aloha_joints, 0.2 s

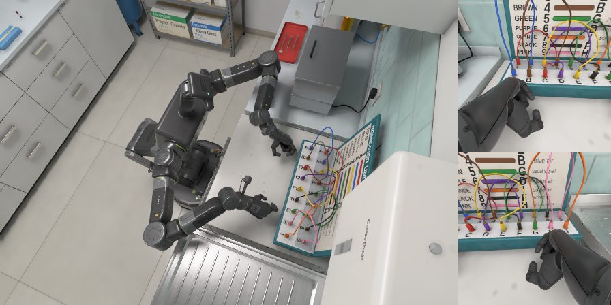R joints 122 70 -92 120 -110 56 -91, 566 -224 59, 22 55 -81, 94 -33 3, 11, tips 17 29 106, 18 66 108, 7 43 74, -10 40 66, -22 39 60. L joints 124 32 -94 117 56 -72 127, 563 0 59, 24 -54 -81, -93 -36 -3, 12, tips 17 -28 106, 18 -66 107, 6 -43 74, -10 -40 66, -21 -39 60. Torso joints 114. Base. Camera 593 -551 1222, -21 38 -90, 93 36 -7
[2.159, 0.557, -1.634, 2.043, 0.979, -1.258, 2.210, 0.12, 0.017, -0.028, 0.106, 0.018, -0.066, 0.107, 0.006, -0.043, 0.074, -0.010, -0.040, 0.066, -0.021, -0.039, 0.060, 2.123, 1.228, -1.600, 2.099, -1.918, 0.978, -1.581, 0.11, 0.017, 0.029, 0.106, 0.018, 0.066, 0.108, 0.007, 0.043, 0.074, -0.010, 0.040, 0.066, -0.022, 0.039, 0.060, 0.114, 0.000, 0.000, 0.000]

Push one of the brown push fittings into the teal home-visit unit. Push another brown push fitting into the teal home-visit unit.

[2.158, 0.564, -1.634, 2.046, 0.979, -1.256, 2.207, 0.12, 0.017, -0.028, 0.106, 0.018, -0.066, 0.107, 0.006, -0.043, 0.074, -0.010, -0.040, 0.066, -0.021, -0.039, 0.059, 2.124, 1.223, -1.599, 2.100, -1.920, 0.982, -1.575, 0.11, 0.017, 0.029, 0.106, 0.018, 0.066, 0.107, 0.007, 0.043, 0.074, -0.010, 0.040, 0.065, -0.021, 0.039, 0.060, 0.114, 0.000, 0.000, 0.000]
